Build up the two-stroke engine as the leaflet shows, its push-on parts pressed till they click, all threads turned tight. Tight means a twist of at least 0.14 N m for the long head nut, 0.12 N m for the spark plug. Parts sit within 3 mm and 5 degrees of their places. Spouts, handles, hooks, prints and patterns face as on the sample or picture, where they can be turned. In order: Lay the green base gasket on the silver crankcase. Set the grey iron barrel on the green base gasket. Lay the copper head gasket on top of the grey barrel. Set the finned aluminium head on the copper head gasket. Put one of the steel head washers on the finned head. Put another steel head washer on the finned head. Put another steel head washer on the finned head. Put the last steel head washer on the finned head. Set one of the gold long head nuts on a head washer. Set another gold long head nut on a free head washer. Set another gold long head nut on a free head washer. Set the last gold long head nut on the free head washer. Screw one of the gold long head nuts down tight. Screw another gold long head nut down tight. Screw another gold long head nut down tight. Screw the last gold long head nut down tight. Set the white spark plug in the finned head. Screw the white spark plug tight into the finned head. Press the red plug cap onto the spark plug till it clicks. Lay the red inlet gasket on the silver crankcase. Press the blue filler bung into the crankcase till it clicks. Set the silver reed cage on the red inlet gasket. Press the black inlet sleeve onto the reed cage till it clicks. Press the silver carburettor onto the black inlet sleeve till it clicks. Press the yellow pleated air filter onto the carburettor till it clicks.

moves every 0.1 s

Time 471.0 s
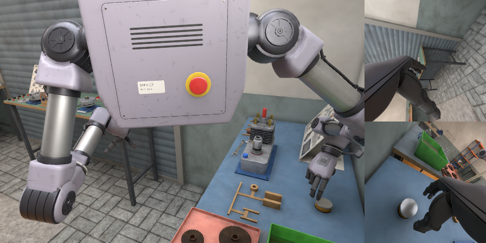C524 R622657422496600502427499432071t515504624i524590626m505590626r489540566l473538559e614568377 L422617465437574524473508404096t515512623i526395624m505394625r484394622l460398603e418590353

R513518486497501496500
R508516491
R503510496
hold
hold
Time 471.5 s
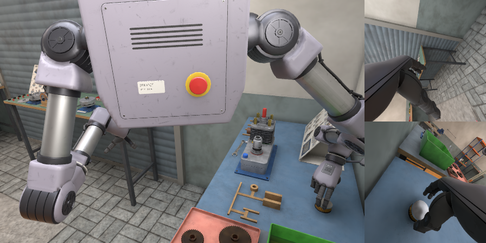C524 R625663418499600500427499432071t515504624i524590626m505590626r489540566l473538559e611572378 L422617465437574524473508404096t515512623i526395624m505394625r484394622l460398603e418590353

hold
hold
R500507501500501499500
R500514502
R499516502
R499512501
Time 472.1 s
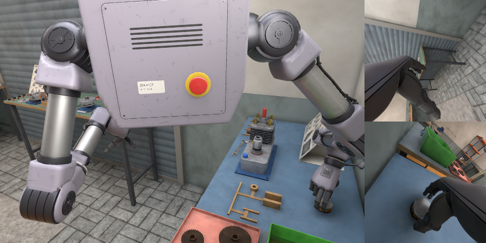C524 R625668419500600500426500433071t515504624i524590626m505590626r489540566l473538559e607576381 L422617465437574524473508404096t515512623i526395624m505394625r484394622l460398603e418590353

R500506499
hold
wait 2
Rt500502500i500499500m500498500
Rt500505500i500496500m500495500
Ri500495500
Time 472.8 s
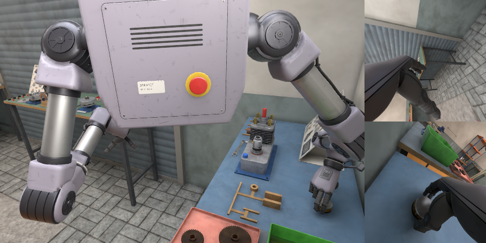C524 R625669419500600500426500433068t515505624i524589625m505588626r489540566l473538559e606577382 L422617465437574524473508404096t515512623i526395624m505394625r484394622l460398603e418590353

Rt500505500i500495500m500495500
Rt500504500i500495500m500495500
Rt500504500i500495500m500495500
Rt500504500i500495500m500495500
Rt500504500i500495500m500495500
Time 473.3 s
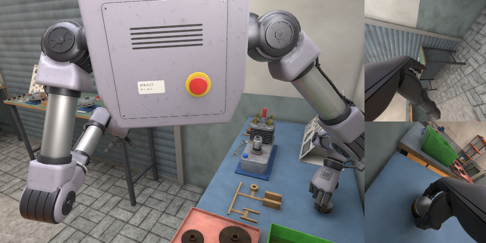C524 R625669419500600500426500433055t515511624i524581625m505581626r489540566l473538559e606577382 L422617465437574524473508404096t515512623i526395624m505394625r484394622l460398603e418590353

Rt500504500i500495500m500494500
Rt500499500i500495500m500499500
Rt500501500i500499500m500499499
Rt501509499i500497499m500496498r500500499
Rt501518498i500494499m500492498r500500497l500500497
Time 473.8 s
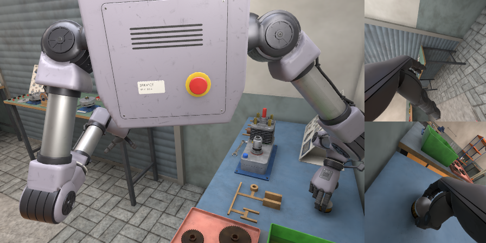C524 R625669419500600500426500433049t515513624i523577625m505577625r489540565l473538559e606577382 L422617465437574524473508404096t515512623i526395624m505394625r484394622l460398603e418590353

Rt502522497i499491499m500490498
Rr500500497
Rt501521496i499489498m500488497r500500497l500500498
Rl500500498
Rr500500497l500500498
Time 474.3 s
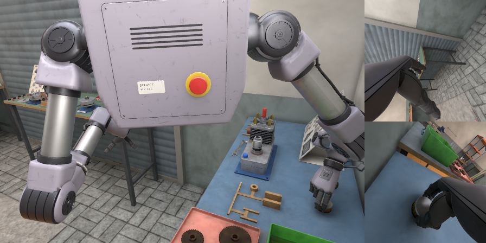C524 R625669419500600500426500433047t515515624i523576625m505577625r489540560l473538555e606577382 L422617465437574524473508404096t515512623i526395624m505394625r484394622l460398603e418590353

hold
R500499501r500501497l500501498
R500492501
R500485502500501500500
R495480509500504500500r500501499l500501498
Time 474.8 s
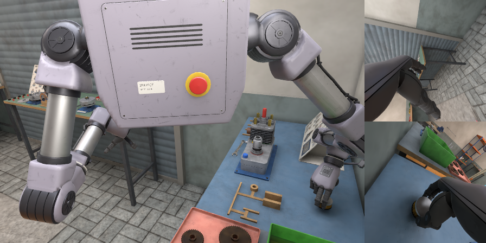C524 R625665420500600500425500434047t515515624i523576625m505577625r488541557l473539553e608575380 L422617465437574524473508404096t515512623i526395624m505394625r484394622l460398603e418590353

R489480519500508500500
R483478529500511500500
R481476535500513501500
R479474538500515501500
R477473540500517501500
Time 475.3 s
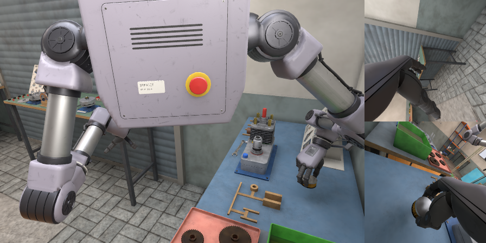C524 R614652437500600500412500453047t515515624i523576625m505577625r488542557l472540551e612571382 L422617465437574524473508404096t515512623i526395624m505394625r484394622l460398603e418590353

R476473541500517501500
R477473541500516500500
R477473541500516500500
R477473540501516501500
R476473541501517501500
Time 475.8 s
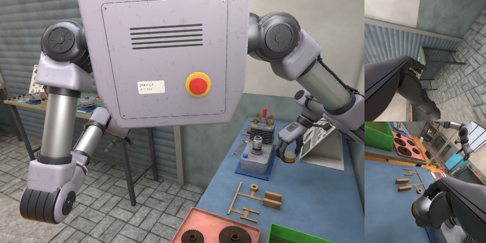C524 R601637459500600500402500482047t515515624i523576625m505577625r488542557l472540551e613570389 L422617465437574524473508404096t515512623i526395624m505394625r484394622l460398603e418590353

R477473540500517500500
R477474540500516500500
R477474540500516500500
R478477539501516500500
R479483537501515501500
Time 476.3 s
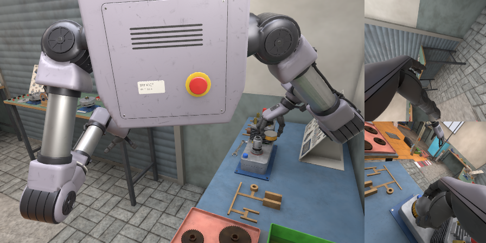C524 R589624480500600500401500513047t515515624i523576625m505577625r488542557l472540551e607575400 L422617465437574524473508404096t515512623i526395624m505394625r484394622l460398603e418590353

R480491534500514501500
R482500530500512500500
R487508521501508499500
R492512513501505500500
R497509506500503500500
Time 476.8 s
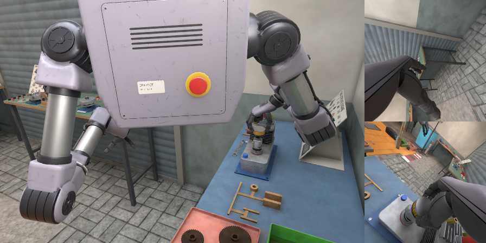C524 R581626493499600500404499529047t515515624i523576625m505577625r488542557l472540551e595583409 L422617465437574524473508404096t515512623i526395624m505394625r484394622l460398603e418590353

hold
hold
hold
R500501500
R500503500
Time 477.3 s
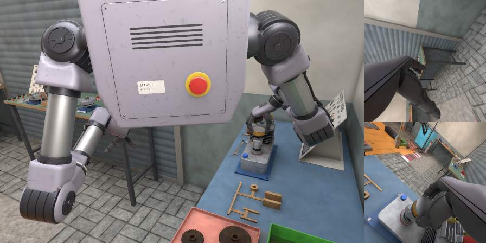C524 R582626493499600500404500530047t515515624i523576625m505577625r488542557l472540551e594583409 L422617465437574524473508404096t515512623i526395624m505394625r484394622l460398603e418590353

R500504500501500500500
R500504499
R500504499
R499504500
R499504500
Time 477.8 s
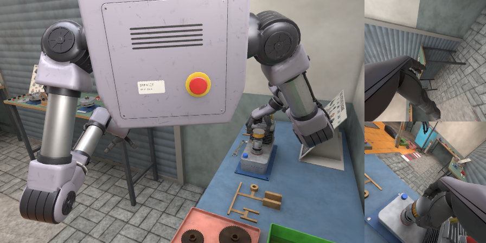C524 R581629493499600501405499530047t515515624i523576625m505577625r488542557l472540551e594584409 L422617465437574524473508404096t515512623i526395624m505394625r484394622l460398603e418590353

R500504500
R500504500
R500504500
R500504500
R500505500
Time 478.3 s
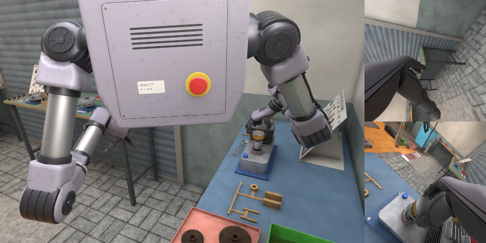C524 R581631492499600501405499530047t515515624i523576625m505577625r488542557l472540551e593585409 L422617465437574524473508404096t515512623i526395624m505394625r484394622l460398603e418590353

R500505500
R500504500
R500504500
R500506500
R500500500
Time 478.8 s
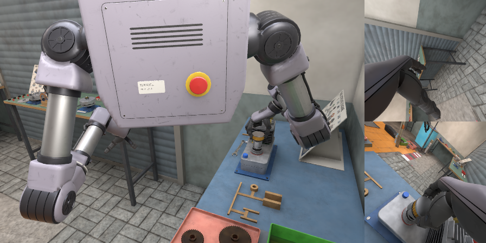C524 R581632493499600501404499529047t515514624i523576625m505577625r488542557l472540551e592585409 L422617465437574524473508404096t515512623i526395624m505394625r484394622l460398603e418590353

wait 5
Rt503527495i499488498m500487497r500501500
Rt504543486i498479495m500479493l500500501
Rt506553477i498473492m500473490
Rt506553477i498472492
R500500500t507553476m500471489l500500499
Ri498471491r500500499
Rt506550479i498472492m500472490l500501499
R500501500t505543484i498476494m500475492r500501498l500501499
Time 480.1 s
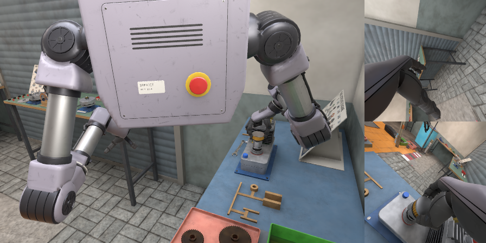C524 R581632493499600501404499530046t515516624i523576625m505577625r488543555l472540551e592585409 L422617465437574524473508404096t515512623i526395624m505394625r484394622l460398603e418590353

R500503500t504536489i499480496m500479494
R500506500t503530493i499484497m500482496
Rt503532492i499483497m500482495
Rt503534490i499481496m500481494r500500501
Rt504542486i498478495m500478493
Rt505550480i498473493m500473491r500499501l500500501
R500506499t506553477i498471491m500471489
R500507498
R500509498t506553476
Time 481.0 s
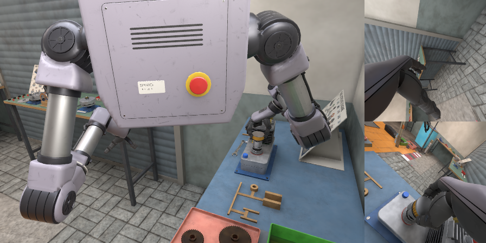C524 R581633493499600501404499529045t515516624i523576625m505576625r488543556l472541551e592585409 L422617465437574524473508404096t515512623i526395624m505394625r484394622l460398603e418590353

Rt505552478i498472492m500472490
Rt505549480i498474493m500474490
Rt504546483i498476494m500475491
Rt504543485i498478494m500477492
R499509497t503540487i498479495m500479493
R499510497t503538489i498480496m500479494
R499512496m500480494
Rt504541487i498479495m500478493
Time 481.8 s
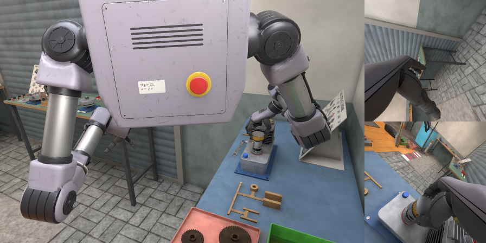C524 R581633493500600502404499529046t515515624i523576625m505576625r488543556l472541551e592585409 L422617465437574524473508404096t515512623i526395624m505394625r484394622l460398603e418590353

Rt504545484i498477494m500477492
Rt505548482i498475494m500475491
Rt506552479i498473493m500473490
R499510497t504541486i498479495m500479493
R500504498t501515498i499493499m500492499
R500499500t500499500i500501500m500500501
R500498500m500501500
Ri500501500
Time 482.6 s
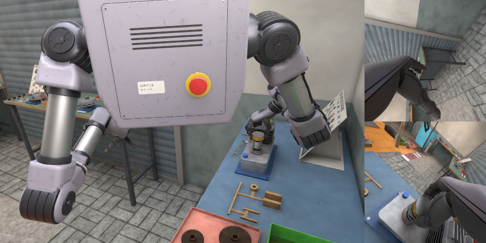C524 R581632493499600501405499530050t515513624i523577625m505578626r488543556l472541551e592585409 L422617465437574524473508404096t515512623i526395624m505394625r484394622l460398603e418591353

Rt500501500m500501499
Rt500498500i500503500m500502500
Rt500494500i501507500m500506500r500499503l500499502
R500492500t500492500i501510500m500509500r500499505l501498505
R499481500t500496500i501506500m500506500r500499505l501498506
R491475498i500501500m500502500r500499506l500498505
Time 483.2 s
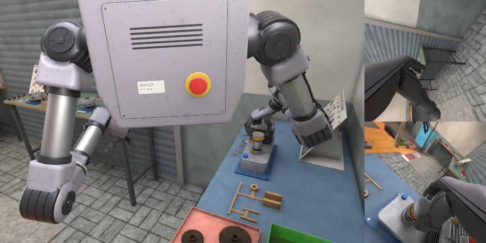C524 R581628492500600501405499530066t515506624i524587625m505587625r488542560l473539555e594584409 L422617465437574524473508404096t515512623i526395624m505394625r484394622l460398603e418590353

R480474495t500502500r500499505l500499504
R471476493r500499504
R468476493
R470477494
R474479494
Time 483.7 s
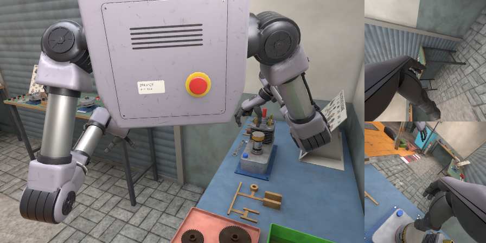C524 R567615489500600501405500530063t515508624i524586625m505586625r489540565l473538559e590587407 L422617465437574524473508404096t515512623i526395624m505394625r484394622l460398603e418590353

R478483495
R481486496
R489491498
R496497499
hold
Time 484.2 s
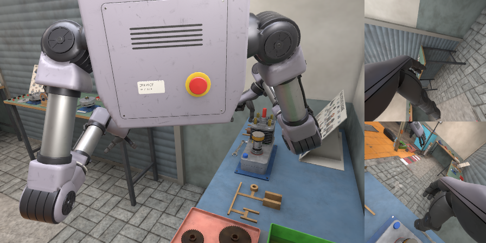C524 R559608487500600501405499530063t515508624i524586625m505586625r489540565l473538559e585589408 L422617465437574524473508404096t515512623i526395624m505394625r484394622l460398603e418590353

hold
R500500500
hold
hold
hold
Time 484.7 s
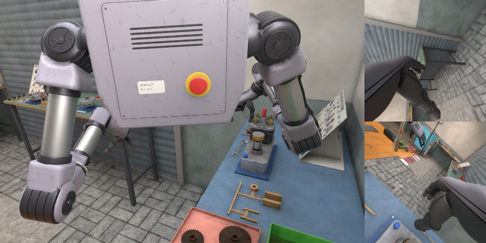C524 R559608487500600501404499530063t515508624i524586625m505586625r489540565l473538559e585589408 L422617465437574524473508404096t515512623i526395624m505394625r484394622l460398603e418590353

hold
hold
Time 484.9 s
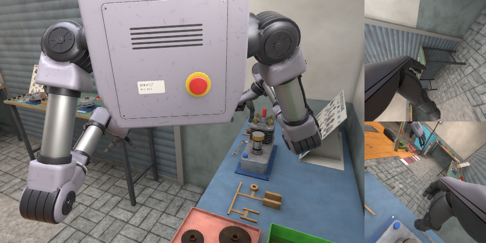C524 R559608487499600501404499530063t515508624i524586625m505586625r489540565l473538559e585589408 L422617465437574524473508404096t515512623i526395624m505394625r484394622l460398603e418590353

hold
hold
hold
hold
hold
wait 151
done
